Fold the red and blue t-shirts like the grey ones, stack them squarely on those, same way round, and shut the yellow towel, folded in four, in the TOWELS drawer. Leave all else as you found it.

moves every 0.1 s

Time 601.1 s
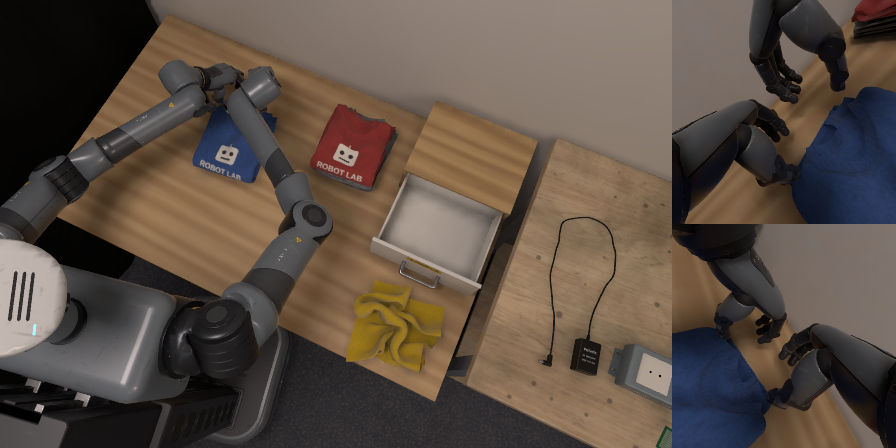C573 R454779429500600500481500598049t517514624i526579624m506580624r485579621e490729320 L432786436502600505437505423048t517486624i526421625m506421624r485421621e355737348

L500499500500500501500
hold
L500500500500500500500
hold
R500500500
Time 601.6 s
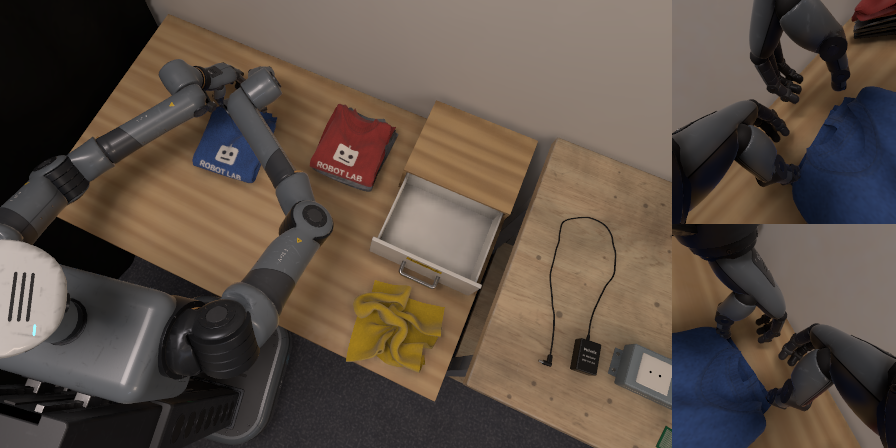C573 R455779428500600500481500598049t517514624i526579624m506580624r485579621e490729319 L432786436501600505437505423048t517486624i526421625m506421624r485421621e355736349

L499500500
hold
hold
hold
R501503496498501501500 L498496500497501501500
R502507492496502501500 L497492498493502502500
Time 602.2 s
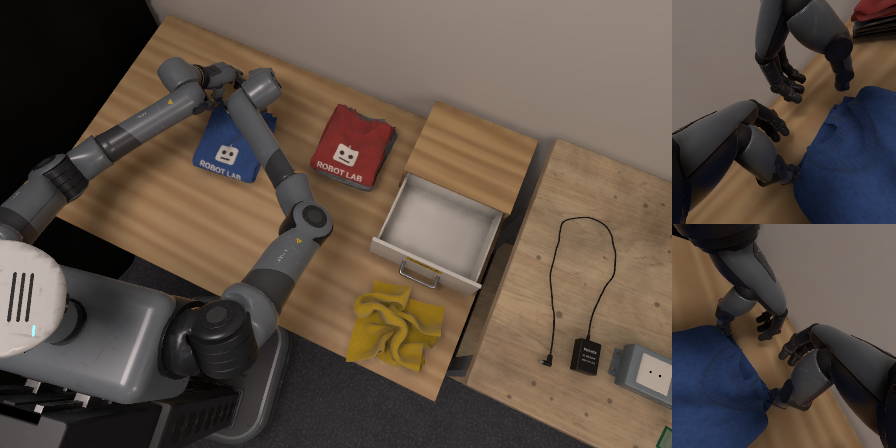C573 R455780427499600498482502598049t517514624i526579624m506580624r485579621e490729319 L431785436500600502436502423048t517486624i526421625m506421624r485421621e355736349

R503511490495503501500 L496493494491503503500
R503513490494502502500 L494498491492502503500
R502515491494501502500e501500499 L492505490493501502500
R501516492495500501500 L492511490494500501500
R501517495497500501500 L494515493
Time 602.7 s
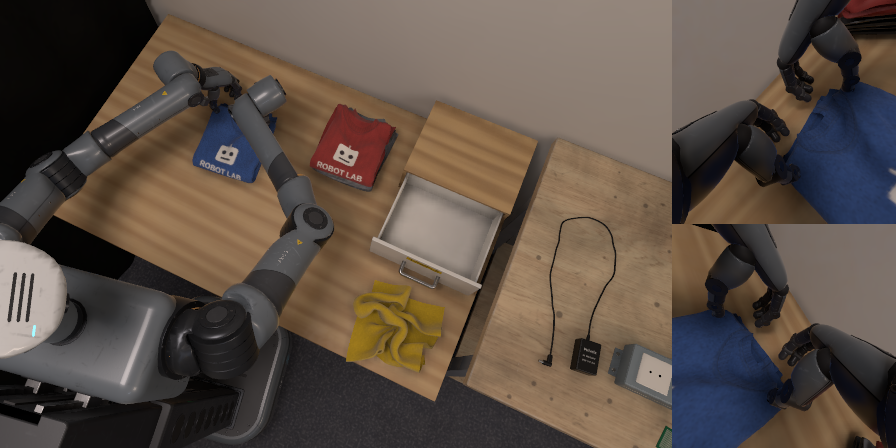C573 R456788422496599489484511598049t517514624i526579624m506580624r485579621e490730318 L427787431497599489434489425048t517486624i526421625m506421624r485421621e355734350

R500518498 L497516497
R500516499 L499516499
R500513499 L500514499
R500508500 L500509499
hold
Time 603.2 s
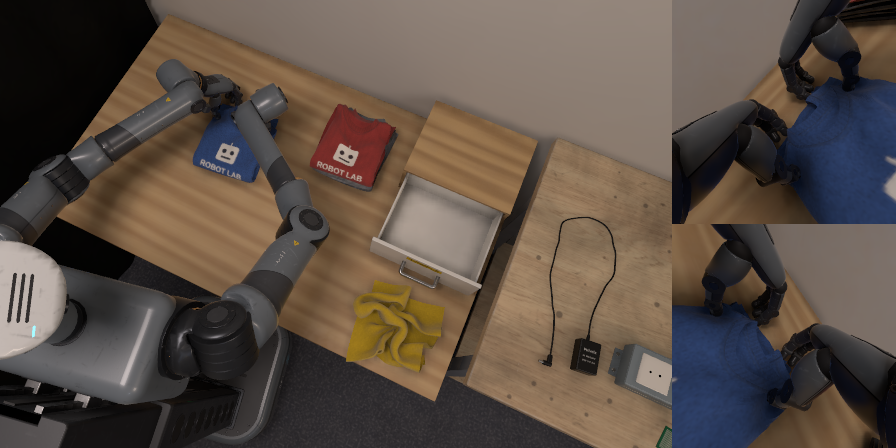C573 R456794422496599488484511598049t517514624i526579624m506579624r485579621e488732318 L427793430497599489435489425048t517486624i526421625m506421624r485421621e356736349

Rm500500501
Rt499501500
Rt500504500i500497501m500498501r500497500 Lt500496499i500503500m500502500r500503500
R500502499500500500500t500505500i500495500m500495500r500495500 Lt500494500i500505500m500504500r500505500
Rt500505500r500495500
R501502500501500499500t500505500i499494500m500495500r500495500 L500502500501500500500i500505500m500504500r500505500
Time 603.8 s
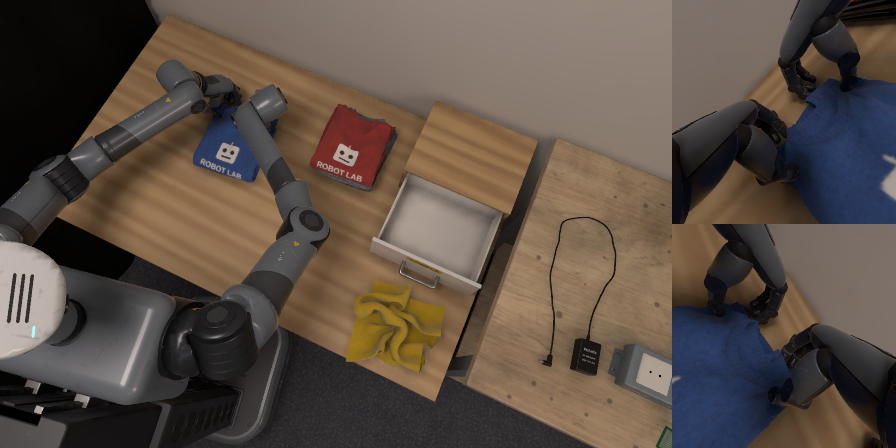C573 R456794422496599489484510598041t517517624i526575625m506575624r485575621e488732318 L427794430497599489434489425042t516483624i526425625m506424624r485425621e356736349

Rt500505500m500495500r500495500 L500502500t500495500i500505500m500504501r500505500
R500501500501500500500i500495500m500495500r500495500 L500502499501500500500i500505500m500504501r500505500
R500501500501500500500t500505500i499494500m500495500r500495500 L500502500502500499500t501494500i500505500m500505500r500505500
R500501500502500499500t500506500i499494500m500495500r500495500 L499502500t501494500i500505500m500506500r500505500
R500502500t500506500i499494500m500495500r500495500 L499503500502500499500t501494500i500505500m500506500r500505500
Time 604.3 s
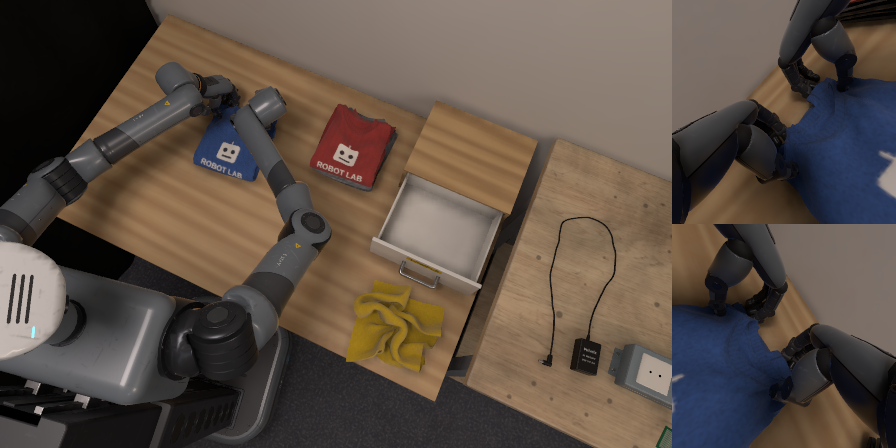C573 R456794421498600492484508598028t517522624i525566625m506567624r486567621e489733317 L427793430497600492434492425031t517480624i525433625m506432625r486433621e354737348

R500502500501500500500t500507499i499494499m500495500r500495500 L500503500t500493500i500505500m500505500r500505500
R500502500502500500500t500507499i499494499m500495500r500495500 Lt500495500i500505500m500506500r500505500
Rt500507499i499494500m500495500r500495500 L500504500502500500500t500498499i499505500m500506500r500505500
R501502501501500500500m500495500r500494500 L500504500502500499500i499506500m500506500r500505500
R501502501501500499500t500505500i500495500m500495500r501494500 Li499506500m500506500r500505500
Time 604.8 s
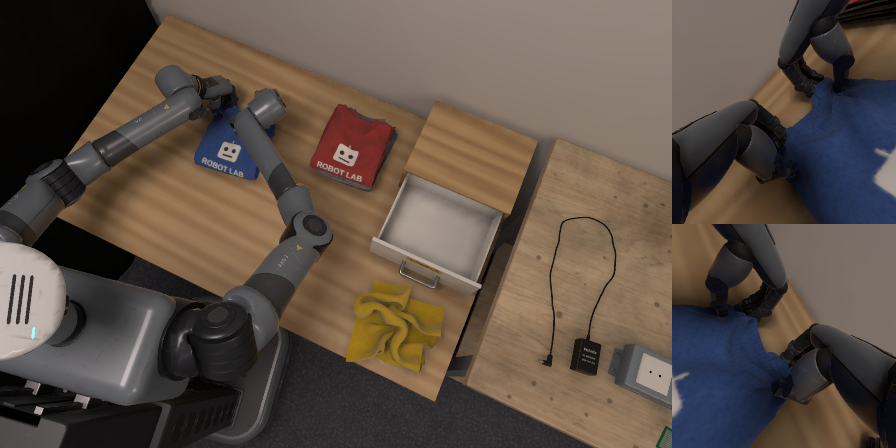C573 R456794421498600494484506599015t517527624i525559625m506560625r486559621e490734316 L427793430498600494434494425022t516479624i525440625m506440625r486440621e353738347

Rt500505500i499494500m500495500r501494500 Li499506500m500506500r500505500
Rt500506500i499494500m500495500r501494500 L500504500501500500500i499507499m500506499r500505500
R501503500t500508500i499493500m500494500r501494500 Li499507499m500506499r500505500
Rt500503499i499492498m500494499r501494500 Li499507499m500506499r500505500
Rm500493499 L499504501m500505500r500505500
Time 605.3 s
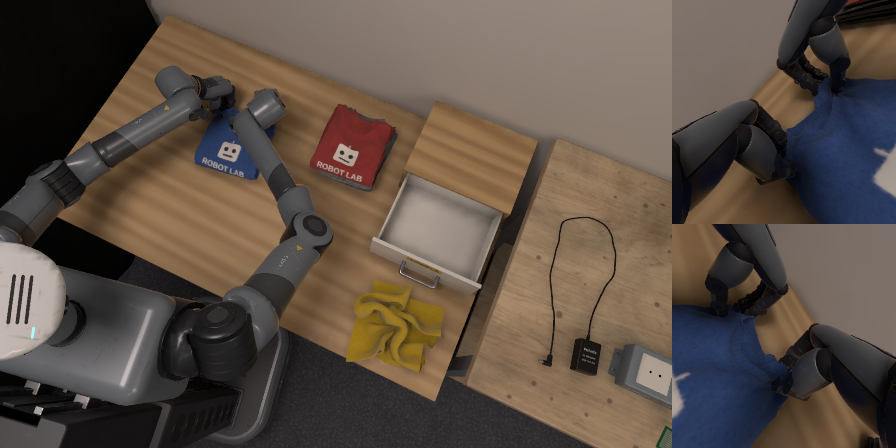C573 R456794421498600495484505599006t516529625i524551625m506552625r487549622e490734316 L427793430498600495434495425014t516479624i524449625m506449625r487449621e353738347

Rt501511497i500494498m500497498 Lt501491499m500501499r500505500
Rt502523494i499491496m500496497 Lt502479496i499509496m500504498
R501503500t504533489i499485494m500494496 Lt503469491i499515493m500507496
Rt504535487i499483493m500492496 Lt504469490i499515493m500508496
Li499515493
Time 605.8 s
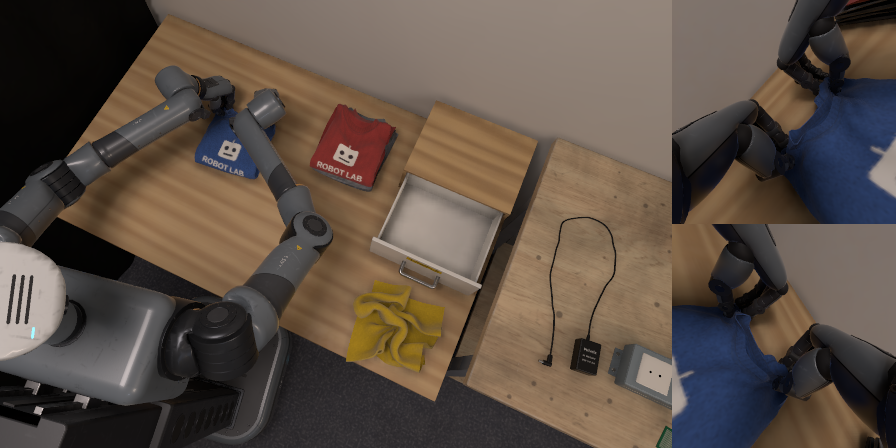C573 R456794421498600495484505599003t516532624i524551625m506552625r487548621e490734316 L427793430498600495434495425001t516469623i524452624m506452624r487453621e353738347

Rt504534486i498482491 Lm500508496
Ri498481491m500490495 Lt504473490i499516492m500509496
R501499500502500500500 L499500500501500500500t504472490
R501494499504500499500m500490495 L499494499503500499500m500509496
R501488499505500498500 L499488499505499498500
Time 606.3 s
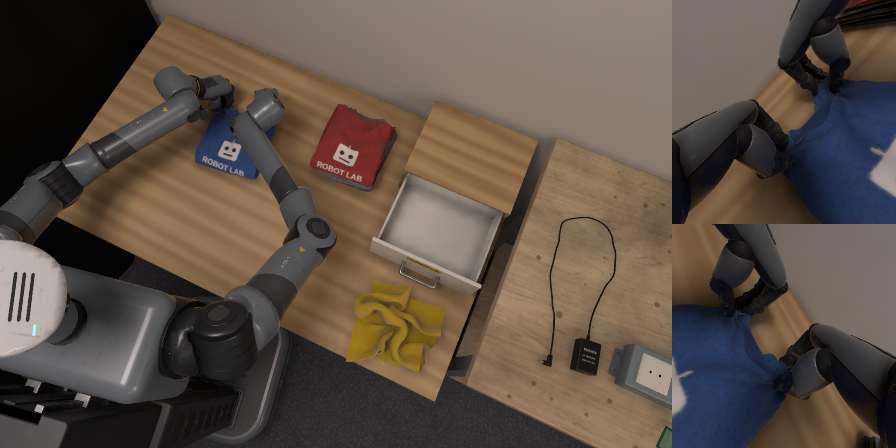C573 R456793421499600497484502599003t516533624i524552625m506552625r487548621e491735314 L427792430499600497434497425000t516468623i524452624m506452624r487453621e351739347

R500482499505500498500 L499483498506499498500t504472489
R500479498506500498500 L499479497506500498500
R500478497507499498500 L499479497507500498500e485501497
R500479498507499498500 L500479498507499498500
R500480499507499498500 L499481498506499498500
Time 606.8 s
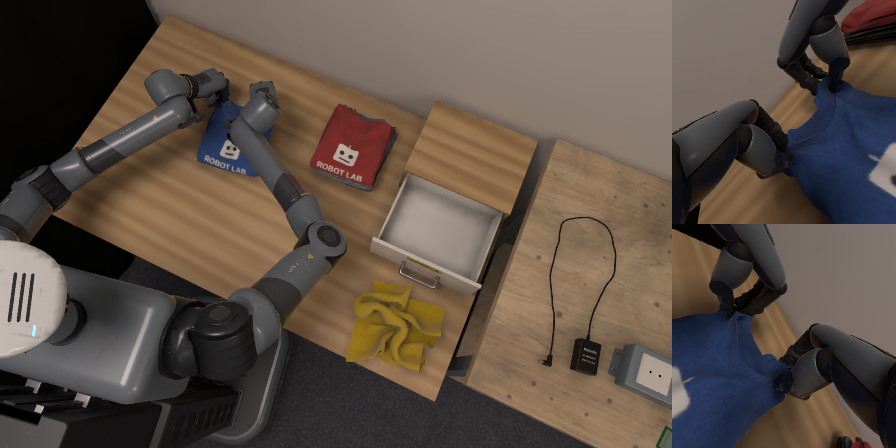C573 R456781421503599511483490598003t516533624i524552625m506552625r487548621e497735310 L427780429503599511436510424000t516468623i524451624m506452625r487453621e344741345

R500484498506499498500 L499483498506500498500
R500487498505500499500 L500486498505500498500
R500491499503500499500 L500492499
R500496500 L500497500
hold
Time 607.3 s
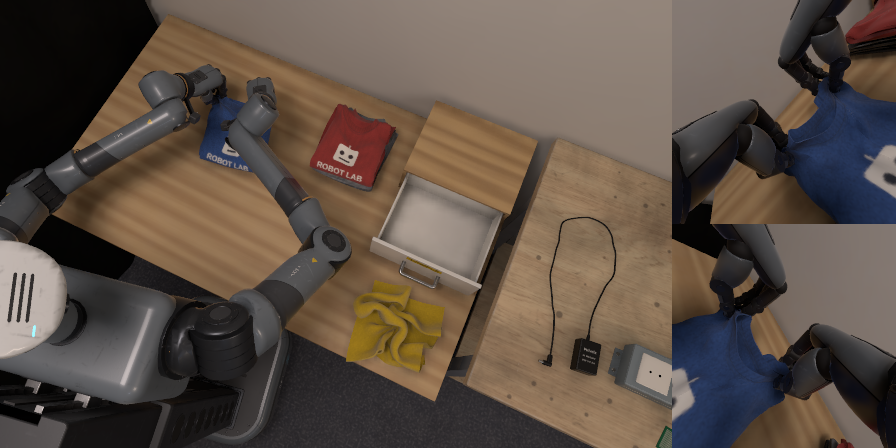C573 R456776420505598517483484597003t516533624i524552626m506552625r487548621e499735308 L427775428505599516436516425000t516467623i524451624m506452625r487453621e341741343

hold
hold
R500492499502499499500e505496499 L500492498503499499500
R500484498504499499500 L500484497505499499500
R501480497505499499500 L500480495505499499500
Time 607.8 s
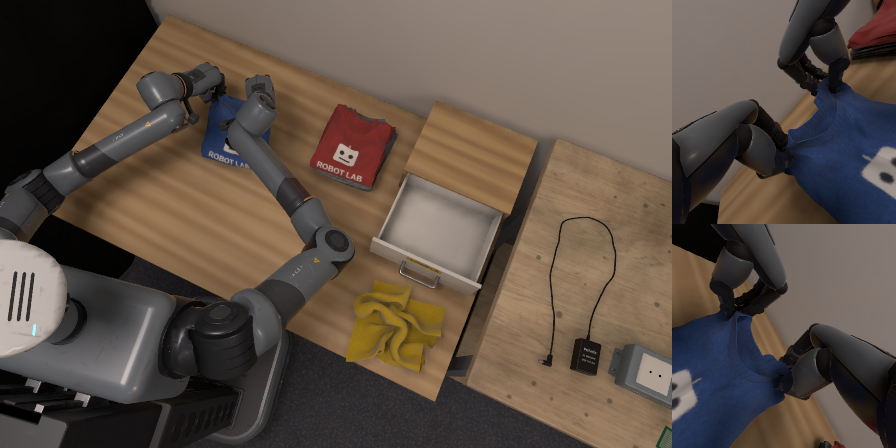C573 R456771420506598521481481596003t516533624i524553626m506552626r487548621e501734308 L427771428506598521437520425000t516467623i524451624m506452625r487453621e340742343

R502479496506498498500 L500479494505498499500
R502477496506498498500 L501477494506498498500
R503476495506498498500 L502475494507498498500
R504474494507498498500 L503474492508498498500
R506472493508497498500 L505472491508497498500
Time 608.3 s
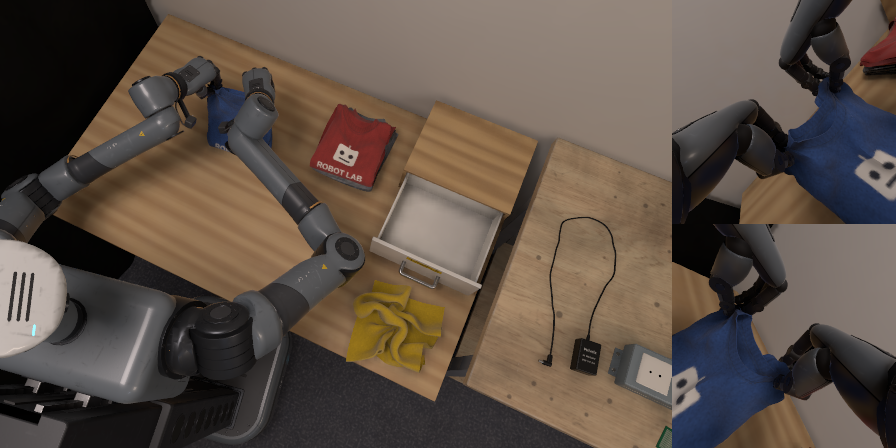C573 R458758418508594533477469592002t516534624i524553626m506553626r487548621e506733304 L428757424508594534441532426000t516467623i524451624m506452625r487453621e338743341

R507469492509497498500 L506470490508497498500
R508468492508497498500e515491489 L507468488508497498500
R510467491507497498500e517488489 L510466487507497498500
R513466489507497499500 L512465486507497499500
R516469488506497499500 L515468485507497499500e511496507
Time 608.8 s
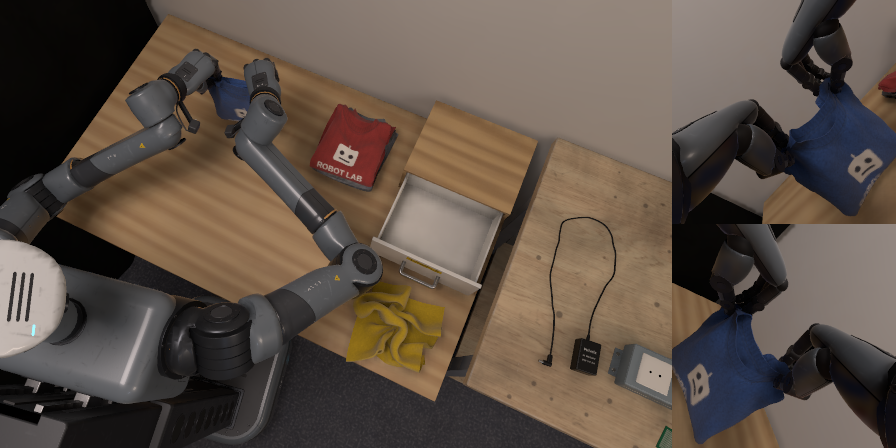C573 R462741414509588546471458586002t516534624i524553626m506553626r487548621e514729297 L432741419509588546446543428000t516467623i524451624m506452625r487453621e340744341

R517472488506497499500 L517473484506497499500
R518479488504497499500 L518479485504497500500
R519485489503496499500 L518485486503497500500
R520489489502497500500 L519489486502497500500
R521491489501498500500 L520491486501498500500
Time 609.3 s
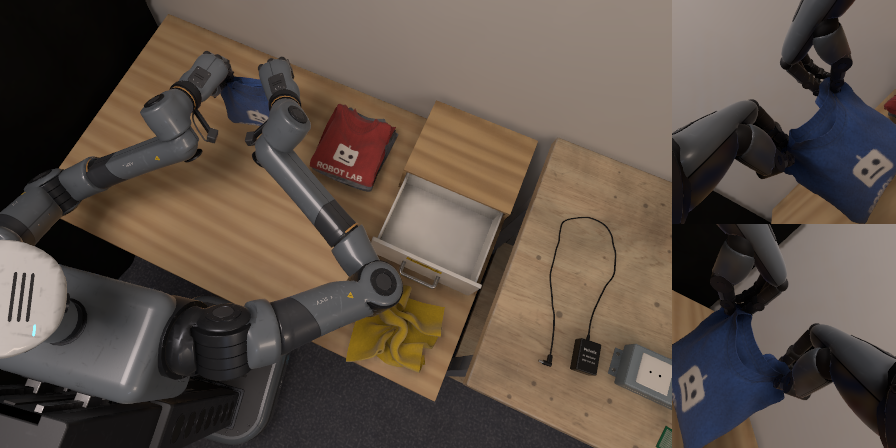C573 R473730407507584553465452581002t516534624i524553626m506553626r487548621e523723287 L443729410507584553451549428000t516467623i524451624m506452625r487453621e350743344

R520493490500498500500 L520493487501498500500
R519495490500498500500 L519495488501498500500
R518496491501498500500 L518497489500498500500
R517499492500498500500 L516498490500498500500
R510499495500499500500 L510498494
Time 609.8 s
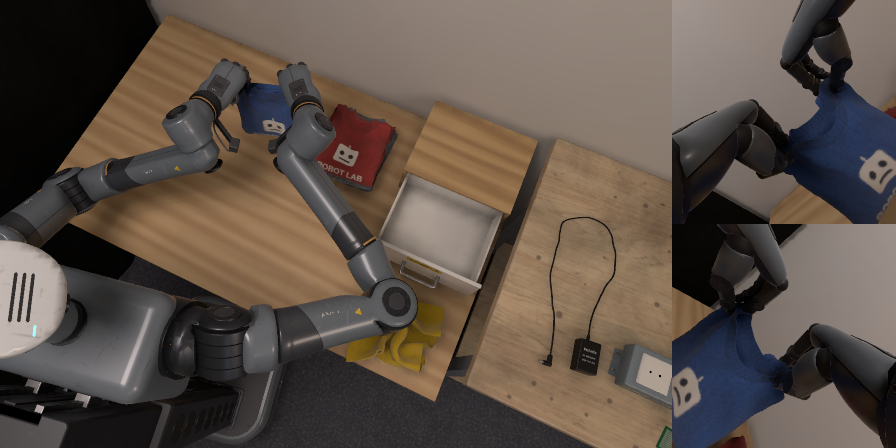C573 R483728402505584554462452579002t516534624i524553626m506553626r487548621e528716278 L453727405505584554453550427000t516467623i524451624m506452625r487453621e360741344

R503500498 L503500498
hold
hold
hold
hold
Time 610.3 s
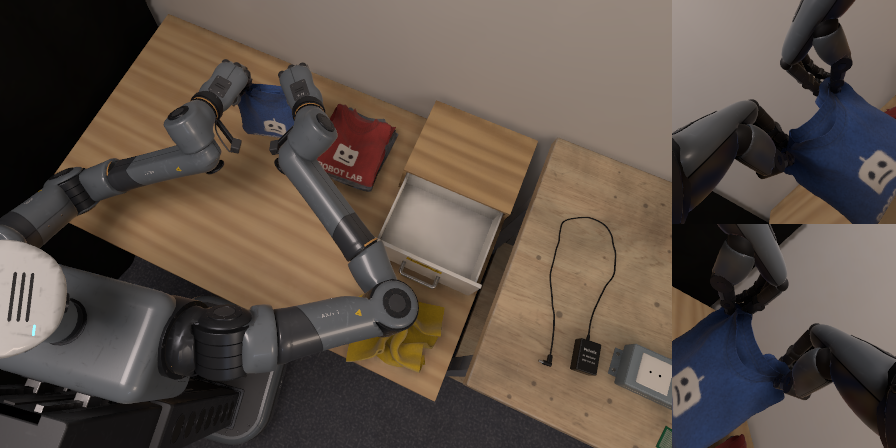C573 R484728402505584554462452579002t516534624i524553626m506553626r487548621e529715277 L453727404505584554454550427000t516467623i524451624m506452625r487453621e361741344

hold
L500500500
hold
hold
hold
